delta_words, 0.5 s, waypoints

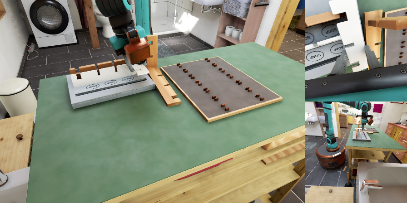R -54 317 618, 24 96 11, 88 -27 39, 41. Base. Camera 1253, 0 62 79, 100 0 0

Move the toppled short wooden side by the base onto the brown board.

R up 4 tipaway 0 open 11
